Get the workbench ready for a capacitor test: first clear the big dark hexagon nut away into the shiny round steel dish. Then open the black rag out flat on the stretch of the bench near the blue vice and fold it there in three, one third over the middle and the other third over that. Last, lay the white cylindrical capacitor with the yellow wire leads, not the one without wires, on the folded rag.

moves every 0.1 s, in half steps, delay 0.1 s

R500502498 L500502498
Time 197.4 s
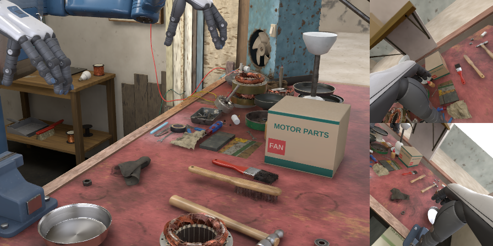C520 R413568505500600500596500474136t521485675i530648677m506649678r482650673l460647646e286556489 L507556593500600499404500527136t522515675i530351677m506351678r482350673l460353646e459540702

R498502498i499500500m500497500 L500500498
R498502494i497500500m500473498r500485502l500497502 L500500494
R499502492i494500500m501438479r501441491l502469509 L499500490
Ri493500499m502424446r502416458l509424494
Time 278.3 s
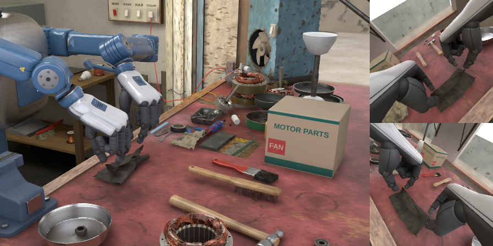C520 R451624522499599514600501499007t522546677i522588678m509562605r486557594l469556584e320523499 L463622558492599489420500560007t521455677i522413678m509438605r486443594l470444585e457580693

R500502498500502500500 L502502498
R494506502498510500500 L512506497500504500500
R488508503496520500500 L522512498498508500500
R486510505496528500500e529404564 L526518498498508502500
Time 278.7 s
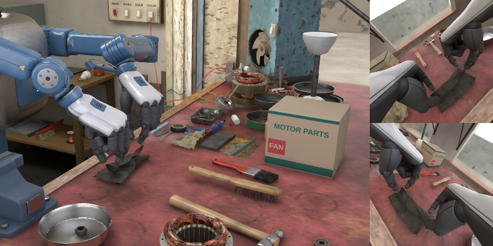C520 R450625522500599513600501494007t522546677i522588678m509562605r486557594l469556584e320521501 L465622558491599489421500562007t521455677i522413678m509438605r486443594l470444585e457581693

R488514505496528500500e541406571 L524522498498508502500
R492524503496518502500e535448543 L514526497
R496530502e520496505 L502530498
R500534498e509526481 L494528498
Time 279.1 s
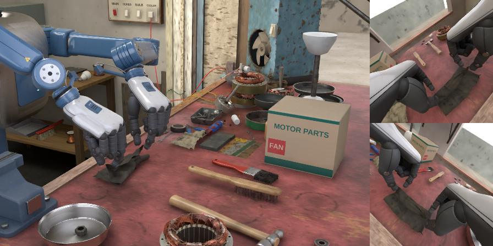C520 R449628523502599511598501478007t522546677i522588678m509562605r486557594l469556584e326505512 L469627558490599489424499565007t521455677i522413678m509438605r486443594l470444585e458584695

R504532496e504536474 L494524498
R504518498500500498500e501524482 L496516498
Re500508494
hold
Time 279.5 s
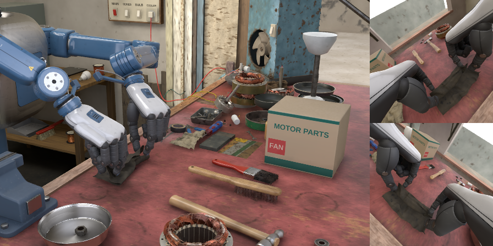C520 R449633523502599511598500478007t522546677i522588678m509562605r486557594l469556584e327512507 L469631558490599489424500565007t521455677i522413678m509438605r486443594l470444585e458587695

R498502498
Rt500501500i500498500 Lt500499500i500501500
Rt500505500i501495500 L500500498t500495500i500505500
Ri501495500
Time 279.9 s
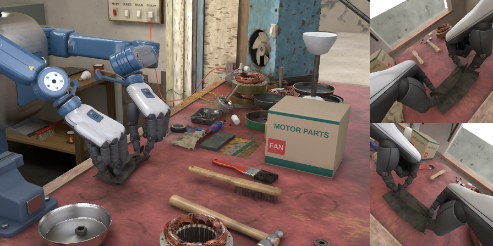C520 R449633523502599511598500478006t522547677i522587678m509562605r486557594l469556584e327512507 L469631558490599489424500565007t522454677i522413678m509438605r486443594l470444585e458587695

Rt500504500i501494500 Lt500495500i501505500
Rt499504500i500495500 Lt500495500i501505500
Rt499504500i500495500 Lt500496500i501505500
Rt500504500i501494500 Lt499496500i500505500
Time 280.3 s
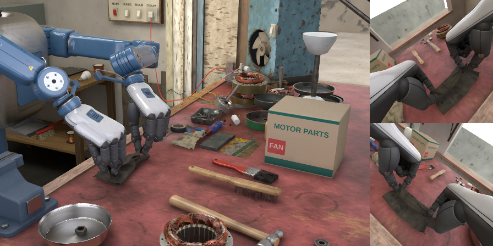C520 R449633523502599511598500478000t521552677i523580679m509562605r486557594l469556584e327512507 L469631558490599489424500565000t522447677i523420678m509438605r486443594l470444585e458587695

Rt501504500i501494500 Lt499495500i500505500
Rt500504500i501494499 Lt500495500i501505500
Rt500505500i501494499 Lt500495500i501506499
Rt500507499 Lt500493499i501507498
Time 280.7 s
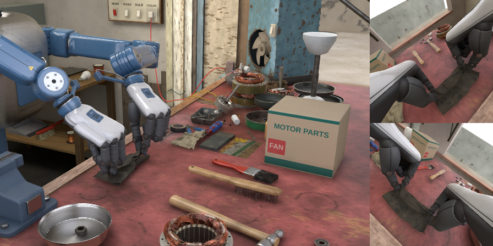C520 R449633523502599511598500478000t521555677i523576679m509562605r486557594l469556584e327512507 L469631558490599489424500565000t521445678i523424679m509438605r486443594l470444585e458587695

Rt501506498i501493498 Lt500495498
Rt501514495i502485495m500500497r500500497l501500498 Lt501487496i502514496m500500497r500500497l500500498
Rt502521493i503478492m500499495r500500496l501501496 Lt502481493i504521493m500501495r500500496l501500496
Rt502524492i504477491r500500496 Lt502477492i504523491r500500496l501499496
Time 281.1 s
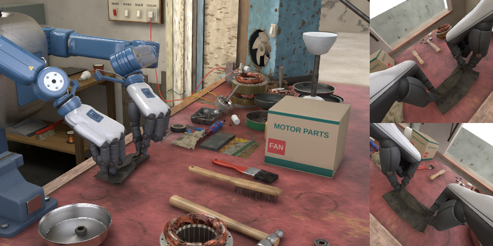C520 R449633523502599511598500478000t521554678i524574679m509562604r486557592l470556583e327512507 L469631558490599489424500565000t521444678i523425679m509438604r486443593l470444584e458587695

Rm500500495r500500496l501501496 Lm500500495r500500496l501499496
Rm500500495r500500496l501501497 Lm500500495r500500496l501499496
Rr500501496l501501497 Lr500500496
Rm500500496r500501496l500501497 Lm500500496r500499496l500499497
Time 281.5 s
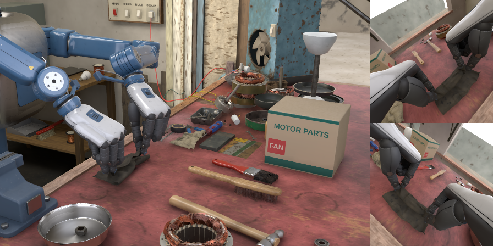C520 R449633523502599511598500478000t524555678i530573679m509561597r486557587l470557578e327512507 L469631558490599489424500565000t521444677i523424679m509439597r486443587l470443578e458587695

R500500498i497479491m500500496r500501496l500501497 Lm500500496r500499496l500499497
Rm500500496r500501496l500501497 Lm500500496r499499496l500499497
Rm500501496r500501496l500501497 Lm500499496r499499496l500499497
Rr499501497
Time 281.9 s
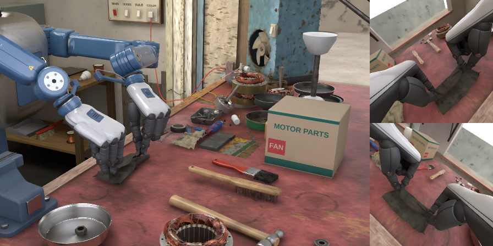C520 R449633523502599511598500478000t519556677i523575679m509561592r486558582l470559574e327512507 L469631558490599489424500565000t521443677i523424679m509439592r486442582l470442575e458587695

Rm500502498r499502498 Lm500498498r500498498l500499498
Rm500502498l500500499 Lm500498498l500499499
Rr500502499 Lr500498499
Lr499498499
R500500498 L500500498
R509492493 L508490497
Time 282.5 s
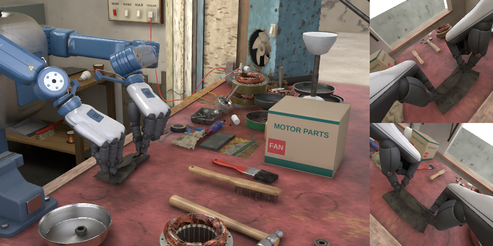C520 R449633523502599511598500478000t519556677i523575679m509564589r486561579l469559572e327512507 L469631558490599489424500565000t521443677i523424679m509436589r486439580l469440572e458587696

R521482486 L519480493
R532472478 L529470490
R538470475 L535468489
R542476473 L541472485
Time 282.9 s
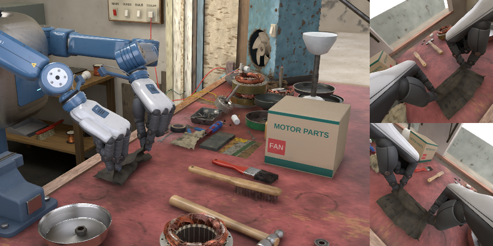C520 R454629520502599510598500478000t519556677i523575679m509564589r486561579l469559572e328513506 L473627557490599489424500565000t521443677i523424679m509436589r485439579l469440572e458585694

R546484473 L545486483e497488488
R550496474 L546502481e497492490
R550508474e544520501 L544510479
R544516477e542514503 L540516481
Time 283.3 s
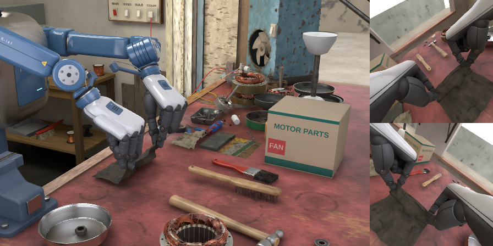C520 R464626515501599511598501478000t519556677i523575679m509564589r486561579l469559572e333517505 L483624553490599489424499565000t521443677i523424679m509436589r485439579l469440572e457581690

R538510481 L531508484498500498500
R519510489 L517510491
hold
R498500498
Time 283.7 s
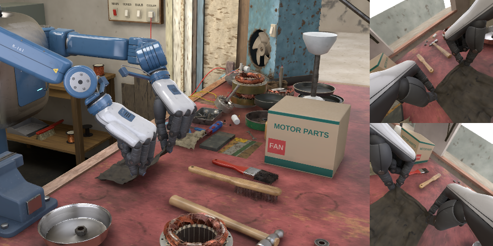C520 R471629512501599511598501478000t519556677i523575679m509564589r486561579l469559572e340521504 L489626551490599489424499565000t521443677i523424679m509436589r485439579l469440572e455582687

hold
hold
hold
R498500500 L498500498
hold
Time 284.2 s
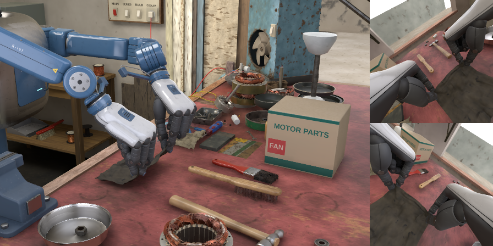C520 R471628512502599510598500478000t519556677i523575679m509564589r486561579l469559572e340521504 L489626551490599488424500565000t521443677i523424679m509436589r485439579l469440572e456582687

hold
hold
R492502499497500492500 L490502501497500492500
R486504501491500481500 L484502503493500481500
R480504504492500479500 L480504504492500477500
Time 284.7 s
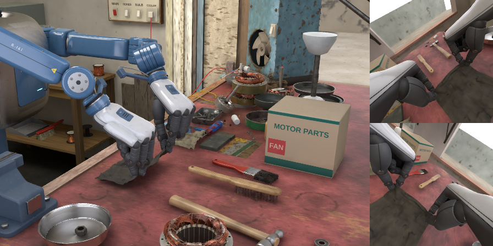C520 R471629512506599509597496478000t519556677i523575679m509564589r486561579l469559572e340519505 L488627551494599487424504565000t521443677i523424679m509436589r485439579l469440572e456582688

R482502505493500483500 L482504505493500483500
R486504501495500488500e477504490 L486506503495500488500
R490506499497500490500e468530470 L488504499495500490500
R490506501497500490500e461548459 L488504499497500488500
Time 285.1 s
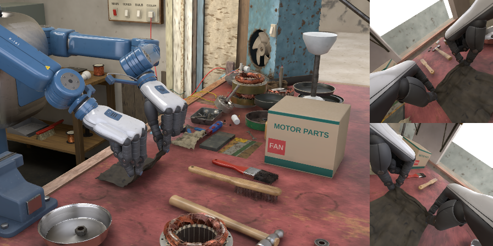C520 R468629513518598504596484479000t519556677i523574679m509564589r486561579l469559572e337513509 L485627552506598482425517565000t521443677i523424679m509436589r485439579l469440572e457584693

R492504503497500488500e453562452 L490502501497500488500
R488506501495500486500e440582443 L486504503495500486500
R484506501492500479500e432604439 L482506505493500481500
R480508502490500475500e428614442 L478508504492502477500
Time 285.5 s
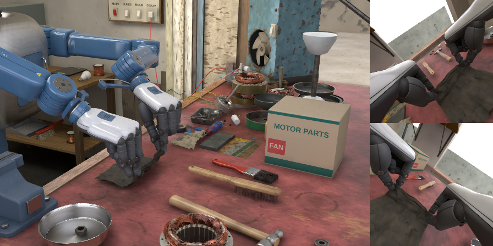C520 R467630514527596500594474480000t519556677i523574679m509564589r486561579l469559572e327525499 L483627553516596478427527563000t521443677i523424679m509436589r485439579l469440572e458585696

R475510506490500471500e426622450 L475510506490502473500
R471514508488500467500e429626461 L471512510488500469500
R469518510489498465500e426628468 L467518510486500467500
R469522510489498465500t504522492 L467520510486500467500
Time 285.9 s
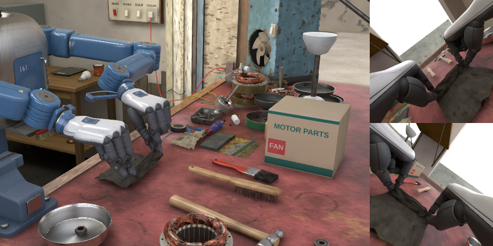C520 R463631515546588492586453483000t519556677i524574679m509564589r486561579l469559572e312549489 L479629554536589471435546561000t521443677i523424679m509436589r485439579l469440572e459590700

R467528510488500467500 L469528512488500469500
R467532510488500469500 L469532512488500471500
R477524506494500477500 L477524506492500479500
R490514501 L490514499
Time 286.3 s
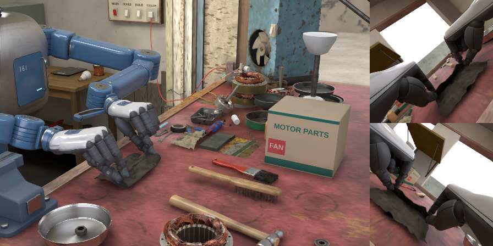C520 R457635517565575485574433488000t519556677i524574679m509564589r486561579l469559572e301570485 L473633556554576463448565556000t521443677i523425679m509436589r485439579l469440572e458600704

hold
L502504498
hold
hold
R500504498
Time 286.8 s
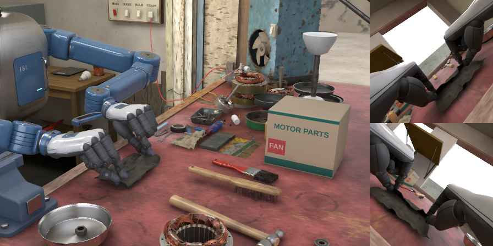C520 R456635517567573485572432488000t519556677i524574679m509564589r486561579l469559572e299572485 L473633556555574462449566555000t521443677i523425679m509436589r485439579l469440572e457602703

hold
hold
R500504498
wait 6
R502500498t504521493i504478492m500500501e506488500 L500500498t503479493i504522492m500500501e502492502
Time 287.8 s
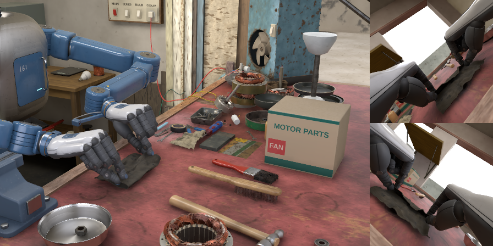C520 R457636517566573485572432488000t519556677i524574679m509564589r486561579l469559572e300572485 L473633556555575463449566555000t521443677i523425679m509436589r485439579l469440572e457602703

R502498498t503514495i502487495m500499505r500499502l501499502e510486501 L500498498t502489496i502511496m500500503r500501502l501501502
R500496496t502501498i499501498m500499508r500497509l501498505e504484500 Lt501507498i499493499m500503510r500503509l502503508
R500498496t500493499i495515501m500497512r500499509l501497511e504488500 L500498500t500517499i497481500m500500511r500501509l501502508
R500498496t502492500i498511500m500498511r500499506l501498506e502494500 L502498500t500519500i497476501m500501507r500501506l500502505
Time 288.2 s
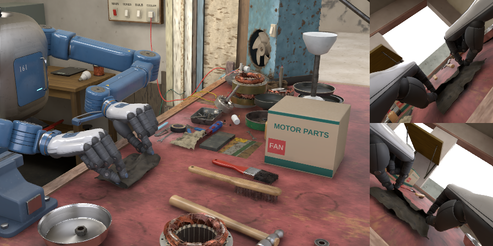C520 R457635517567573485572432488000t520555676i524576678m509563595r486558585l469557576e300570486 L473633556555575463449566555000t521446676i523423678m509438596r486442585l470443577e458601703

R498500496t501492501i498509500m500498506r500500503e498498500 L500496500t500514501i499485500m500500503r500500503l500501502
R489496491502500506500t500497500i500501499m500500503r500500503l500500503 L493494508503500508500t500504500i500496499m499500503r500500503l500500502
R479494488505500514500m500501502r500500503l500500503 L485488517507500515500i500502499r500500503l501500502
R473490490507500519500r500500503 L481484519509502519500m500500503r500500503l500500502
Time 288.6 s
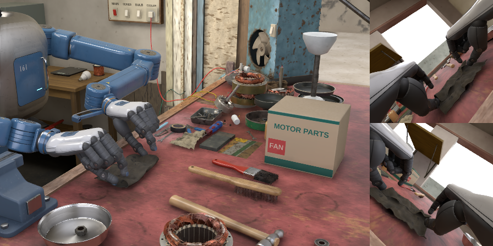C520 R455634516564575485574434487004t521548677i522585678m509561604r486559591l469556582e298570486 L472632558552577464447563556020t521462677i522404678m509438602r486441591l469444582e458599704

R470490494508498521500r500499502l501500501 L481484515510504521500m500500503r500501502l501500502
R478490496508494523500 L488488505514510521500l501501502e509462517
R488490501508490525500r500499501 L492490499516516521500m500500502r500501501e509454517
R492492503506488527500 L494494496516518521500e507452513
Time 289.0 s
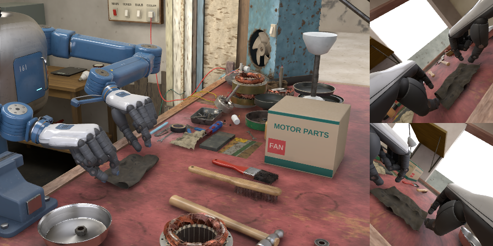C520 R449632516552585492584447486004t521548676i522585678m509562605r486558593l470556584e290576487 L468629561539586468442550564019t521462676i521405678m509438605r486442593l470444584e459594707

R492492505506488529500 L494492494516518523500
R489490507506488529500 L495490492516520523500
R489488507508488529500e530420504 L495490490516522523500
R489490507508488529500e532414506 L495492490516522523500
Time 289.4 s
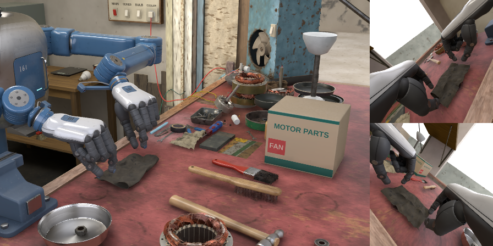C520 R447631518535594499593465492004t521548676i522585678m509562605r486557593l470556584e292569487 L465628560521595475445532577019t521462676i521405678m509438605r486443594l470445584e460585708

R491492507508488531500e541400511 L495492490516520525500
R491490507508488531500e547394518 L495490490516520525500
R491490507508488529500e547408520 L493492487516520523500
R491492507508488527500 L493492487516520521500
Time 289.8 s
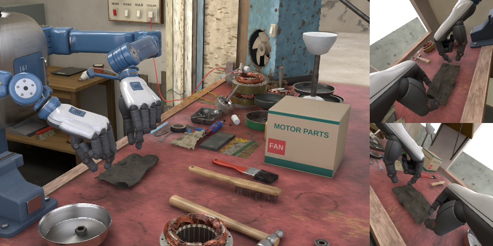C520 R443629520514599506599486499004t521548676i522585678m509562605r486557593l470556584e299550489 L463626559501599485453513587019t521462676i521405678m509438606r486443594l470445584e460577705

R492492505508490525500 L495494490515518519500
R494496504505492518500 L497496492509512515500
R498498502 L498500496
hold
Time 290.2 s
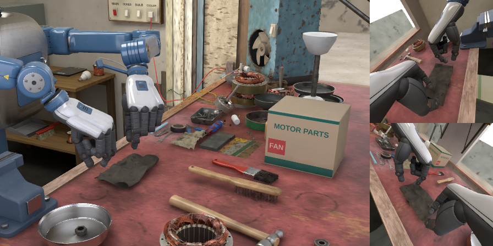C520 R441627522499599510600500506004t521548676i522585678m509562605r486557593l470556584e307540491 L461625558487599495462500593019t521462676i521405678m509438606r486443594l470445584e459576699

hold
hold
hold
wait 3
R500508498502496496500t500497500i499503500 L500508496500502498500
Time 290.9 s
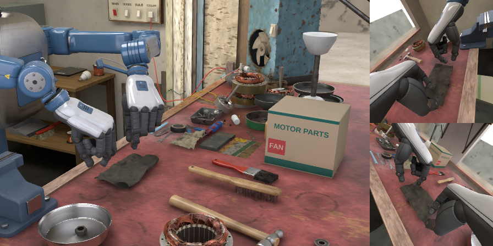C520 R441627522499599510600501506004t521548676i522585678m509562605r486557593l470556584e307540491 L461625558488599495462500593019t521462676i521405678m509438606r486443594l470445584e459576699

R500516500502492494500t500494500i499506500 L500516496500504498500
R502524500501488492500t500493500i499507500 L500524494498504498500
R504524502501486492500 L500528494498506498500
R504524502503486492500i500503500 L500528494498506498500
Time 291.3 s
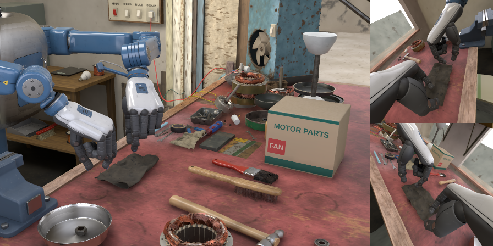C520 R442630522502599511599497511012t521543676i522590678m509562606r486557593l470556584e306544490 L461627557489599494464501593019t521462676i521405678m509438606r486443594l470445584e459578699

R502524500503488492500 L500524494498504498500e502506506
R500522498e498516496 L500520496e500504506
R500520498 L500518498
R502516498500498498500 L500516498
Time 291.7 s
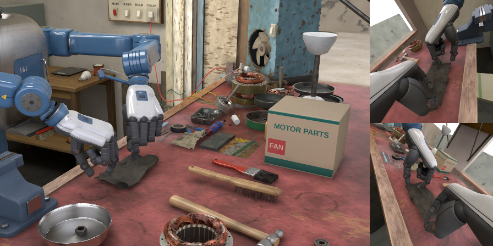C520 R442635523505599512598492519015t521541676i522592678m509562606r486557593l470556584e306550488 L461633557490599494467502594019t521462676i521405678m509438606r486443594l470445584e459581699

R500522498 L500522500
R498518498 L500518498
R498514498 L498514498
R500510498
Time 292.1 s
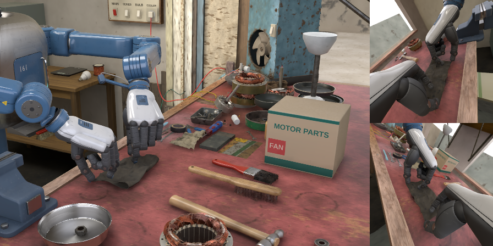C520 R443638523506599512598492520015t521541676i522592678m509562606r486557593l470556584e306551488 L462636557490599494467503594019t521462676i521405678m509438606r486443594l470445584e459583699

L500504498
hold
Rt501499501 L500504498
Rt501501500i500499500 Lt500499500i500502500
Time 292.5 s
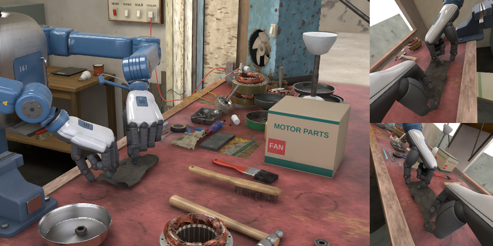C520 R443638523506599512598492520015t521540676i522592678m509562606r486557593l470556584e307550488 L461637557490599494467503594018t521461676i521405678m509438606r486443594l470445584e459583699

Rt500504500i500496500 L500506496t500496500i500505500
R502508498t500505500 L502506494i500505500
R504508498i500496500 L503506492t500496500i500506500
R506508498t500504500i500496500 L503508492t500496500i500506500
R506508500t500504500i500496500 L503506492i501506500
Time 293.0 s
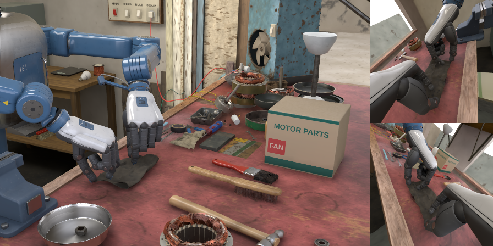C520 R443638523506599512598492520010t521543677i522588678m509562606r486557593l470556584e308550488 L462637556490599494467502594012t521458676i522411678m509438606r486443594l470445584e459583698

R506508500t500505500i500496500 L505506492t500496500i501506500
R508508499t500505500i500496500 L505506490t500496500i501506500
R508508499t500506500i500496500 L503506490t500496500i501506500
R508508499t500506500i501495500 L503506490t499496500i500506500
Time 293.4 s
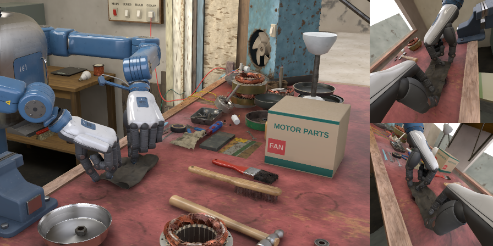C520 R445638523506599512598492520004t521548677i522583678m509562606r486557593l470556584e309549489 L462637555490599494467502594004t522454676i523419679m509438606r486443594l470445584e458583697

R506508498t500506500i501495500 L503506492t499496500i500506500
R506508498t500506499i501495500 L503506492t500496500i501506499
R506508498t500506499i501495500 L505506490t500495500i501507499
Rt499506500i500495500 L505506490t500495500
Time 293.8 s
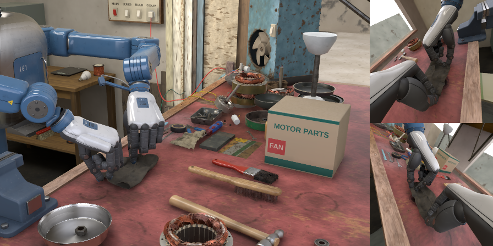C520 R446638524506599512598492520000t522554677i523577678m509562606r486557593l470556584e311548489 L462637553490599494467502594000t521450677i524426678m509438606r486443594l470445584e458583696

R504506498i500495500 L503506492t500495500
R502506498t500506500i501494499 Lt500498500i500501500
R502506496t500508499 L500506496t501490497i502509497m500500498r500500498l500500499
R500504496t500508498i501494498 Lt501483494i503517494m500501495r500500496l501500496
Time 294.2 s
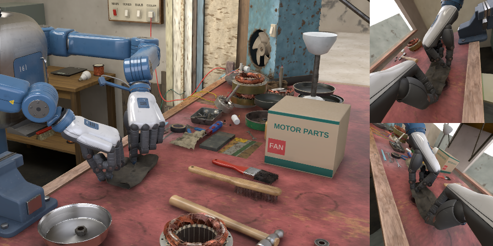C520 R446638524506599512598492520000t521555678i524574679m509562606r486557593l470556584e311547489 L463637553490599494467502594000t521448677i524427678m509438606r486443594l470445584e458583695

Rt501515495i502486495m500500497r500500497l500500498 L500504498t502478493i504521492r500500496
Rt501521492i503478492m500499495r500500496l500500496 L500504498t501477493m500500495r500500496l501499496
Rt502523491i504476491r500500496l501500496 Lm500500495r500500496l501499496
Rm500500495r500500496l501501496 Lr500499496
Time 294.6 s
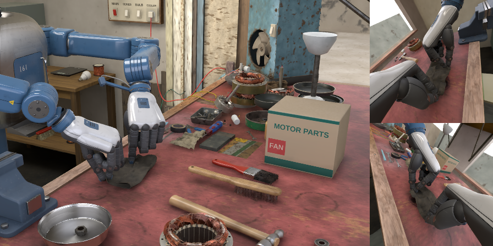C520 R446638524506599512598492520000t521556678i523574679m509561602r486557590l470556581e311548489 L463637552490599494467503594000t522448677i531430678m509438599r486443589l470444580e458583695

Rm500500495r500500496l501501496 Lt501477493m500500496r500499496l500499497
R500502498502502502500r500501496 L500502498m500500496r500499496l500499497
R504496496503502510500m500500496r499501496l500501497 L504494496503500508500t501477492m500500496r500499496l500499497
R509488493507500519500m500500496r499501496l500501497 L508486495507500519500m500500496r500499496l500499497
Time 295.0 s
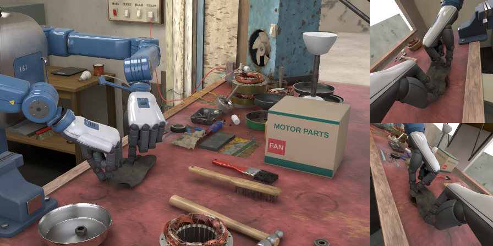C520 R446638524505599513598493519000t521555678i524573678m509561596r486558585l470557577e311547489 L463636552489599494467502594000t522447678i532430678m509438594r486442584l470443575e458583695

R512484495508498521500m500500496r499501496l500501497 L513480493508500523500m500499497
R510486495509500519500m500501496r500501497l500501497 L510484495508500521500m500499497r499498498l500499498
R506490496505500512500t501519494i503484494m500501497r500502497 L504490494505500512500m500498498l500499499
Rt501514496i502489496m500501497l500501498 Lr499498499
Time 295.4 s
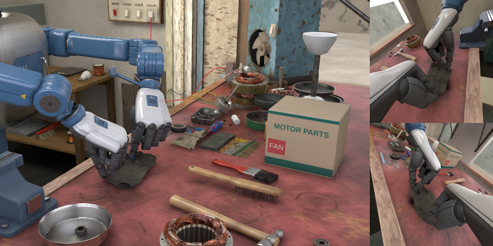C520 R448635523491598518598505519000t521555678i524573678m509562591r486559581l469559573e319544490 L464633552474597499468492594000t522447678i532430678m509437590r486441580l469441573e456584689

Rm500502498r499502499l500501499
Rr499502499 L498500498
Lr500499499
hold
R504498496504500506500 L502498500502500504500
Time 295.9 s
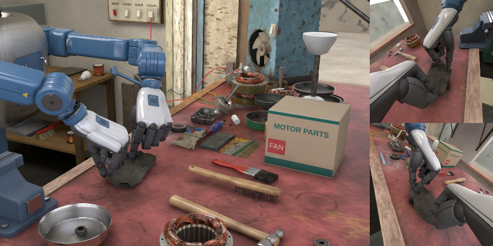C520 R448634523490598518598506520000t521556678i524575679m509564589r485561579l469560572e321543491 L464632552474597500467492594000t522447678i532430678m509436589r486439580l469441572e456584688

R513492489507500517500 L508494499505500512500
R523488486510500527500t501514496i502486496 L514492497508500521500
R529488484512500531500 L516494497510500525500e489486463
R531490484514500531500t501516495i502484495e596484527 L518494497512500525500e485476459
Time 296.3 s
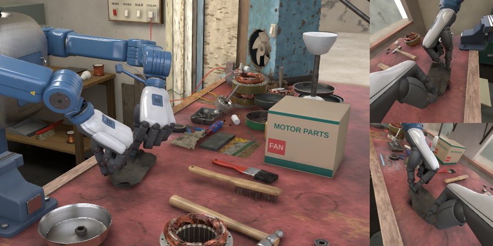C520 R450633521480595522597516520000t521556678i524574679m509564589r485561579l469560572e329541493 L465631552466594502468486594000t522447678i532430678m509436589r486439579l469441572e455584685

R533496482512500531500t502518494i503484494e602488530 L522494496510500525500e480474450
R537498483512500529500t502520493i503482493 L523496492510500525500e474476440
R537512483510500529500t502522492i504479492 L527506490510500523500e466488425
R533512484508500523500t502523491i504477491 L525506486509500519500
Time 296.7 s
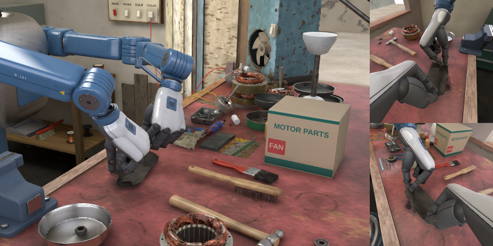C520 R456631519459586531591535522000t521556678i524574679m509564589r485561579l469560572e349540498 L469629552449585509472473592000t522447678i532430678m509436589r486439579l469441572e450579674

R523508490507500517500 L519502489507500513500
R515506491505500512500t501522492 L511504493506500506500
R513504493503500510500i496481492 L511502493504500504500
R513506493501500508500i495482492 L508504495504500506500
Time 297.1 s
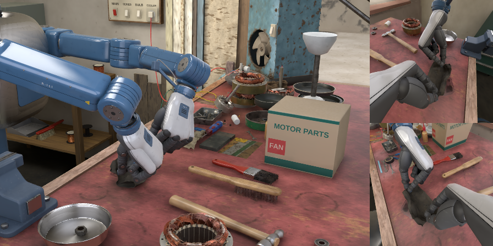C520 R461632517448577536585546525000t519561676i533570678m509564589r485561579l469560572e364544504 L473630550439578513476466591000t522447677i532430678m509436589r486439579l469441572e442579659

R506504496502500506500
R500502498
Rt505499501i495503500m500498505r500498504l501498504
Rt505503500i495498499m500498510r500497508l502497507
